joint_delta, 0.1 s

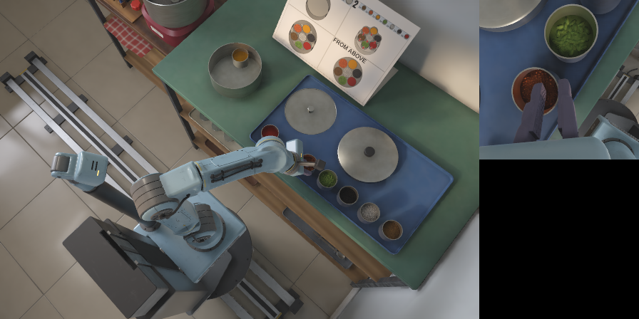R joints 29 -10 8 121 -35 44 -150, 404 -180 51, 41 -44 -80, -74 -68 0, 17. Torso joints 186. Base. Camera 54 -316 1166, 20 27 -94, 69 -73 -6

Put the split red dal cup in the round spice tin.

R500502501502499496504500 B500500500
